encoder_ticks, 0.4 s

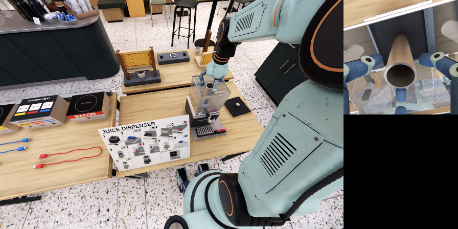R joints 10 7 105 2 59 123, 419 -75 304, 1 0 -100, -70 -72 0, 60, tips 0 -38 146, 33 19 146, -33 20 146. Torso joints 247. Base. Camera 40 197 739, 50 -10 -86, -19 -98 0
2164,2127,3240,2069,2718,3450,60,0,-38,146,33,19,146,-33,20,146,247,0,0,2048

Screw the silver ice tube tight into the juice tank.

2162,2126,3241,2065,2717,3184,51,0,-34,146,29,17,146,-29,17,146,247,0,0,2048
